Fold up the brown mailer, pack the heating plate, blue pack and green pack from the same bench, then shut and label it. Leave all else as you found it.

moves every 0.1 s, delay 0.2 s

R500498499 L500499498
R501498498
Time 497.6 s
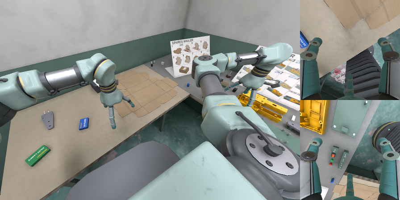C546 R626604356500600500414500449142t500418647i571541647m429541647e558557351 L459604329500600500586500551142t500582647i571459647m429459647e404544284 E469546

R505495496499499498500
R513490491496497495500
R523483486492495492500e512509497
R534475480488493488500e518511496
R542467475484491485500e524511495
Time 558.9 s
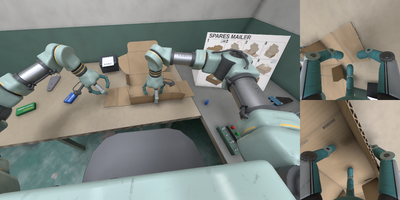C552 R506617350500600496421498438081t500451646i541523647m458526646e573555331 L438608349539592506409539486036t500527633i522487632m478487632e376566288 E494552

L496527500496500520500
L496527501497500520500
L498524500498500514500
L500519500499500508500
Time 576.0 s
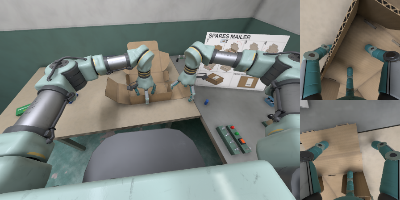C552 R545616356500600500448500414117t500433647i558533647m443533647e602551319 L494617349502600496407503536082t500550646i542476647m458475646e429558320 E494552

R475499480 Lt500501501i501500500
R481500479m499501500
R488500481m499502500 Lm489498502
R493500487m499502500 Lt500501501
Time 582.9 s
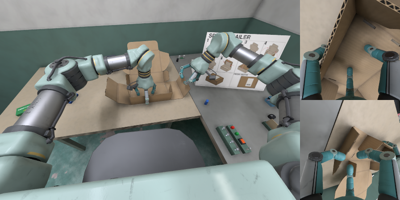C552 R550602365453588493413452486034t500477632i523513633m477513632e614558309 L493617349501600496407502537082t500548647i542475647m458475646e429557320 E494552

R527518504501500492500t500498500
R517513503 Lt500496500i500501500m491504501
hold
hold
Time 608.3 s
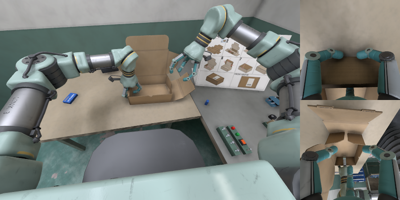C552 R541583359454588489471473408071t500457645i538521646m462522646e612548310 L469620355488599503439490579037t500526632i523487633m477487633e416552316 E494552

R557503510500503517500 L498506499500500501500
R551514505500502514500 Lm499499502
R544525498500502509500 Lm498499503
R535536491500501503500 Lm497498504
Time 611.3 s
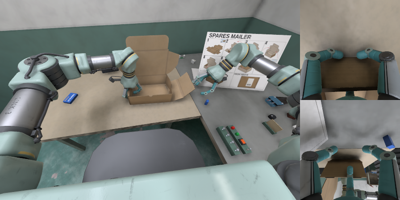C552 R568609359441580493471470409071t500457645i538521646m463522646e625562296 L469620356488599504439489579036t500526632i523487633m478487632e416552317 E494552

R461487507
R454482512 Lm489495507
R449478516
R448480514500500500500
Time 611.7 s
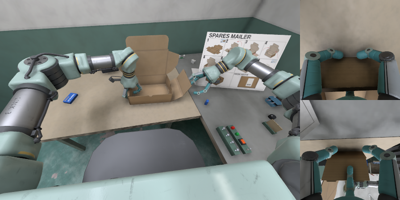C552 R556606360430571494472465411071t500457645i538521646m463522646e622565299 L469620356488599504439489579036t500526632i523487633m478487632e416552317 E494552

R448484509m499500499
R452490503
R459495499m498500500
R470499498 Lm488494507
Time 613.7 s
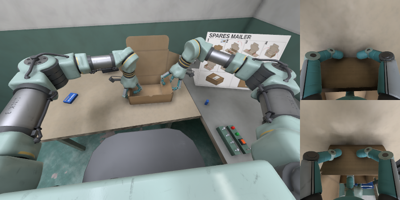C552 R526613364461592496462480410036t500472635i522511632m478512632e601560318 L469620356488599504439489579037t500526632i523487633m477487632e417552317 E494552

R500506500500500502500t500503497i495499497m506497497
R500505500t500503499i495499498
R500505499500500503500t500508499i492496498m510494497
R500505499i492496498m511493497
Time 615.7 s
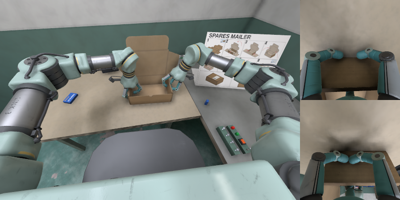C552 R527616365458591497462479410012t500487628i510503627m484510631e602563317 L469620356488599504439489579037t500526632i523487633m477487632e416552317 E494552

Rt500496504m501499500
Ri503503502 Lm488494508
Rt500497503m501499500
Lm487493508
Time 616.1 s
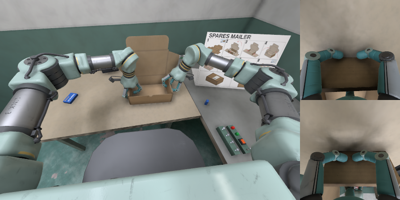C552 R527616365458591497462479410018t500484629i514507631m483510632e602563317 L469620356488599504439489579037t500526632i523487633m477487632e416552317 E494552

Ri501501501
Rt500498502m501500499
hold
L498504498t500504500i503498499m483491506
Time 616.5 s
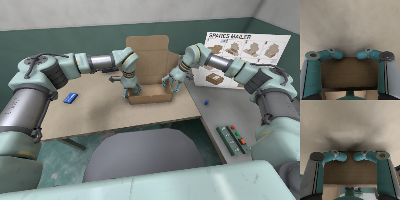C552 R527616365458591497462479410022t500482631i516509632m483510633e602563317 L469620356488599504439489579037t500526632i523487633m477487633e416552317 E494552

L497500498m482490506
Rt500498502m501499500 L497495498t500506502i506497502m478488508
L498492498m479488507
L499485499m482490505
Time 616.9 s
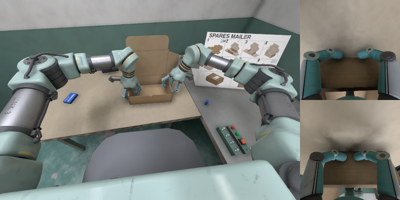C552 R527616364458591497462479410022t500482630i516509632m482511632e602563317 L468619356488599504439489579044t500530633i525485632m473485634e416551316 E494552

L500477499t500502501m487493503
L500466499m497499500
L500458498m512507496
L499455498m515508495
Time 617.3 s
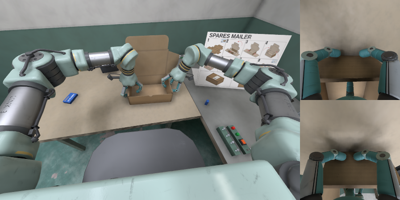C552 R527617364458591496462479410024t500480632i517509632m482511633e602563316 L468614355487599504439489579064t500533635i529483635m455474640e416546316 E494552

L499455498m512506496
L506461497499501500500t500497498i496502498m509505496
L520469494497502499500m507504497
L534479490495503499500t500498498
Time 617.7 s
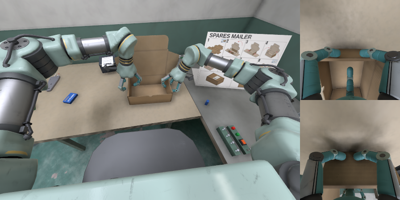C552 R527617364458591496463479410024t500480632i517509632m481510633e602564317 L468599355487599504439489579053t500534635i529483635m469482635e417536315 E494552

L545487487493504499500t500498499i497502499m504502499
L551493486492504499500i497502500m503502500e547502510
L553495486492504498500t500497500i498501500
L554497487492504498500
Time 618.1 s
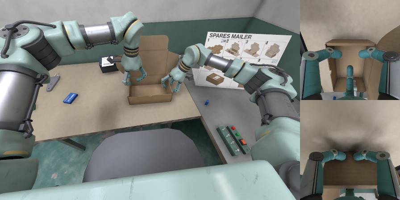C552 R527617364458591496463479410024t500480632i517509632m481510633e602564317 L482592351488599497443496582042t500530633i524486633m476486633e429533317 E494552

L554499490493504498500t500497500
L554503493494504499500
L553507497496503499500
L549513499
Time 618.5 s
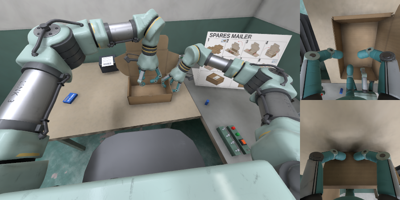C552 R527617364458591496463479410024t500480632i517509632m481510633e602563317 L499591348490599489446504584038t500528633i523486633m477487633e447534319 E494552

L542519501498501499500
L530522501
L516519500
L505515499
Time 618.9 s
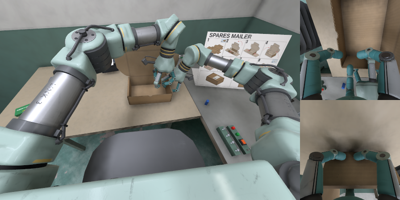C552 R526617364458591496463479410024t500480632i517509632m481510633e602563317 L516596348490598485448507585038t500527633i523486633m477487633e464538317 E494552

L499511499
Rt500503498i497499498m505497497 L498510499
Rt500507496i491496495m511494493 L498511498
R499500499t500511493i486493490m516491488 L498513498
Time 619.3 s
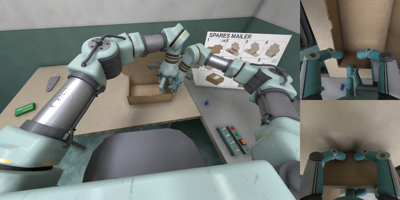C552 R526617364458591496462479410023t500480632i516509632m482510633e602564317 L519602349491598485449508585037t500527633i523486633m479487631e466541318 E494552

Rt500510494i487493491m515492489 L497514498m497499504
Rt500509496i490496494m515492490 L497516498m495499506
Rt500508497i493498498m516491489 L496516498m493498508
Ri496500499 L496516498m492498509
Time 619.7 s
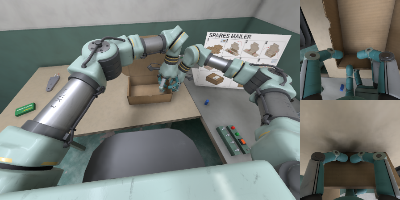C552 R526617364458591496462479410009t500486629i506501624m485509632e601564317 L519603349492599486449508585034t500527633i523486633m482488627e465543318 E494552

Rt500506497i497501500m514492489 L495516498m490498511
Rt500503499i500503502m511494492 L495516498m488497512
Rt500501500i503504504m508495494 Lm486497513
Rt500499501i505505505m506497495 Lm485497514
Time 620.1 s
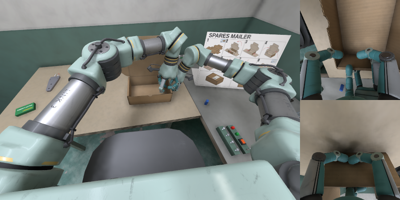C552 R527617365458591497462479410009t500487629i506501625m485509633e601564317 L519604349493599486449509585034t500527633i523486633m483488626e465543319 E494552

Rt500498502i506506505m504497496 Lm483497515
Rt500498502i505505504m503498497 L496516497m482497515
Rm503499497 Lm481497514
Rt500498502i502503502 L496516498m480497513
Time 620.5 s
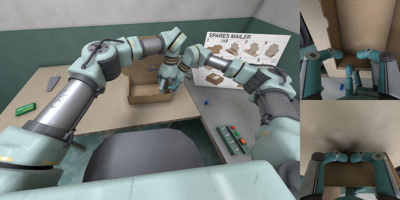C552 R527617365458591496462479410014t500485629i512505629m484508634e601564318 L519604350494599486449509585034t500527633i523486633m483488628e464543319 E494552

Rt500497502i502503502m502500498 L496514498
R499499500t500494503i505504502m498502499 L495511498m479496513
Rt500493503i505504502m497502499 L494508498m478496513
R499498500t500491502i507506501m495504499 L493504498
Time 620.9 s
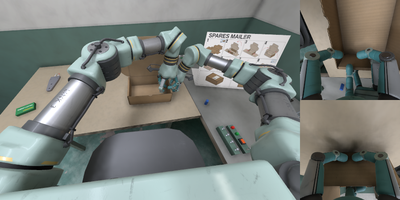C552 R527617365458591496462479410018t500484630i514507631m484509633e601564318 L519603350494599486449509585034t500527633i523486633m482488629e464543319 E494552

R500497500t500495501i507505501m496503500 L493499497m479497510
R501496499t500495500i507505500m495503500 L493491497
R501495499i504502500 L495481498
R501491497t500495500i503502500m495502500 L488472494501502502500t500507503i508495505m478493505
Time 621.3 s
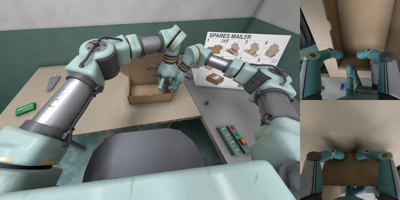C552 R527616364458591496463479410034t500475633i522513633m479512632e602563317 L518602349493599485449509585040t500527633i523486633m473485637e463541319 E494552

R501484493i502501500 L474467484502505500500t500512510i514492513m474489507
R501475488 L457470475503508498500t500508505i507496504m503497499e440483504
R500464483m499501500 L446476471503510497500t500512510i509495508m509498503e430488502
R500455482 L442482472502510497500t500517507i513493505m506496501e430493498
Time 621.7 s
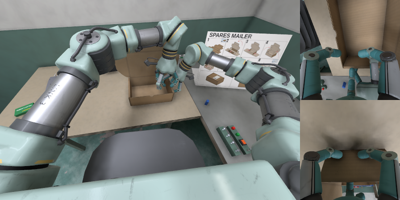C552 R527613363458590496463478410044t500470633i526515633m474514633e603561316 L512593346491599487452507587073t500535639i533481642m445477646e452534318 E494552

R501449484 L442485473502509498500t500524505i520489505m490491502e434495494
R508451484501498498500t500498500i501501500m499501500 L442488473501507498500t500526500i522488501m483488500
R520459480502494495500 L441491474501506499500t500525500i523487500m479487500
R531470474503490492500t500496504i507504508m493504508 L439494475501506499500t500520499i518489499m482489499
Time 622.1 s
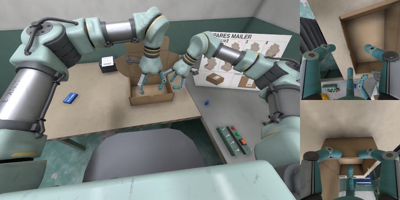C552 R528598357458591497462479410045t500469633i526515633m474515633e607553314 L493587337493599492462505592098t500557647i549472647m450472647e429532317 E494552

R537478470503487490500t500490512i513508514m487508514 L438496475501506499500m489494499
R538483468503486489500t500480512i515509510m485509510 L438497475501506498500t500505500
R536487468504485488500t500473508i522512506m478513506 L438498475501506498500t500502500
R535491467504485488500t500472503i524513502m476514502 L438498476501506498500
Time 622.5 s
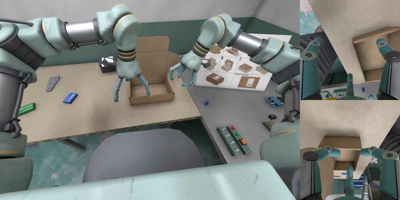C552 R541588348468595496473487405073t500457644i539523645m461523645e614545308 L470585327495600494470504595142t500581646i571459646m429459646e406531309 E494552

R534493466504485488500t500471500i526515501m475514501 L438497476501506499500
R533494465504485488500t500482500m482510500 L438497476501506499500
R533495465504484488500 L439497475502506499500
R533495465504484488500t500496500 L439498475502506498500
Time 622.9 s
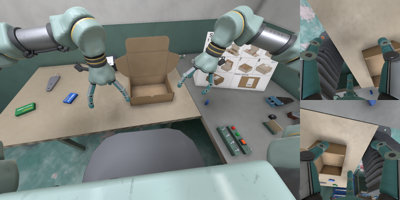C552 R553585336483598496490495401142t500422647i568539647m432539647e621540300 L448585320497600497477503597142t500582646i571459646m429459646e385532296 E494552

R533496464504485488500i501500500 L439498476502506498500
R528496470503488489500t500499499 L438497476501506499500
R517498481502492493500 L438497476501506499500
L448498479501505499500
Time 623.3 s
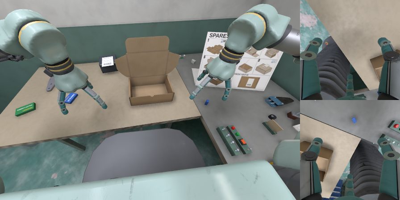C552 R564584326496600500506500400142t500418647i571541647m428541647e628537291 L430584313499600499484501599142t500582646i571459646m429459646e368534275 E494552

R501499498 L468499487
hold
L498498499500501501500
L501498500
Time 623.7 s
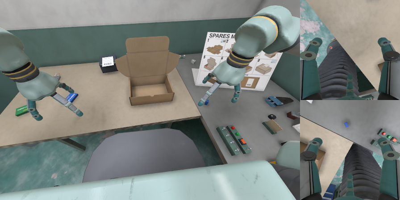C552 R567584323500600501511501401142t500418646i571541647m429541647e629537291 L414584307501600500489500599142t500582646i571459646m429459646e361536261 E494552

hold
hold
hold
hold
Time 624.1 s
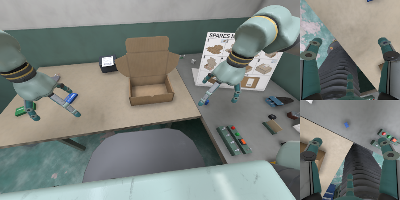C552 R567584323500600500511500401142t500418646i571541647m429541647e628537290 L413584307500600500490500599142t500582646i571459646m429459646e361536261 E494552

hold
R501499499 L500499499
hold
hold
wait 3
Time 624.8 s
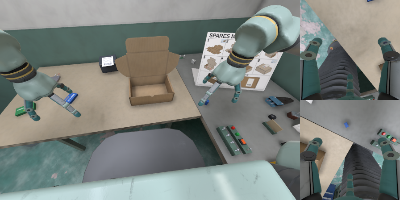C552 R567584323500600500511500401142t500418646i571541647m429541647e629537290 L413584307500600500490500599142t500582646i571459646m429459646e361536261 E494552

hold
L500499499
hold
hold
hold
hold
L500499499
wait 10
B500503493
B500510479
B501518463
B501525449
B502531439
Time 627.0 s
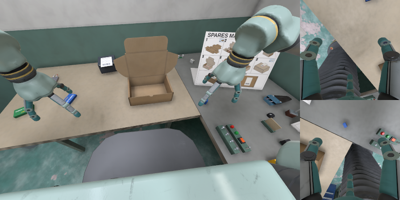C552 R567584323500600500511500401142t500418646i571541647m429541647e627537288 L413584307500600500490500599142t500582646i571459646m429459646e359536263 E494552

B502535431
B502537426
R500499499 B502536426
B503534430
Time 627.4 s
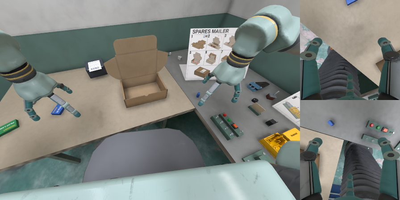C552 R567584323500600500511500401142t500418646i571541647m429541647e628537287 L413584307500600500490500599142t500582646i571459646m429459646e360536265 E494552

B502530438
B501525449
B501518464
B500510480
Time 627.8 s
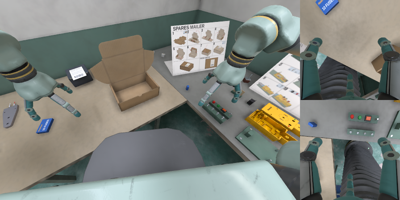C552 R568584323500600500511500401142t500418646i571541647m429541647e629537288 L413584307500600500490500599142t500582646i571459646m429459646e361536263 E494552

hold
hold
hold
hold
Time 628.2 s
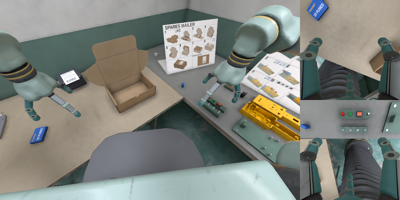C552 R568584323500600500511500401142t500418646i571541647m429541647e629537290 L414584307500600500490500599142t500582646i571459646m429459646e361536261 E494552

hold
E502500
E518500
E548500
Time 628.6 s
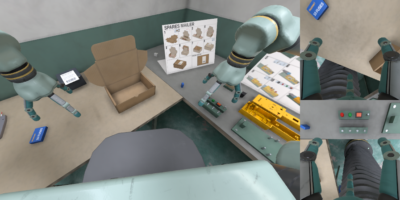C552 R567584323500600500511500401142t500418646i571541647m429541647e629537290 L413584307500600500490500599142t500582646i571459646m429459646e361536261 E494552

E582500
E609500
E620500
E612500
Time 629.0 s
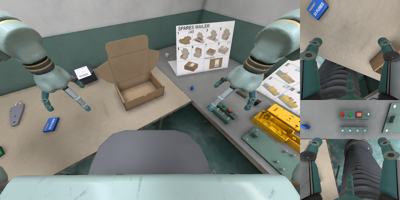C552 R585584307500600500490500400142t500418646i571541647m429541647e638537262 L431584323500600500510500599142t500582646i571459646m429459646e370536289 E506552

E586500
hold
hold
hold
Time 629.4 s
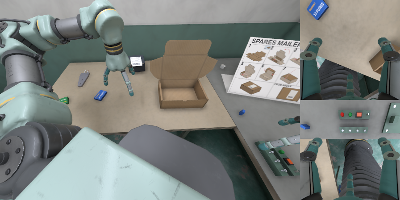C552 R609584263500600500448500414142t500418646i571541647m429541647e638537200 L476584343500600500552500586142t500582646i571459646m429459646e407536339 E531552

hold
hold
hold
hold
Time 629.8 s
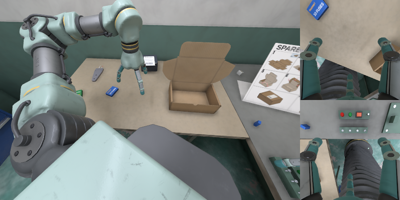C552 R611584258500600500444500417142t500418646i571541647m429541647e636537193 L482584344500600500556500583142t500582646i571459646m429459646e413536344 E534552

L482501512500505500500t500492500i494504500m507504500
L464503526500511500500t500487500i489506500m511506500
L449505537500515500500t500488500i490506500m511506500
L446505539500516500500t500491500i490506500m510506500
L446505539500516500500t500494500i490506500m510506500
L448505539501516500500t500496500i496502500m504503500
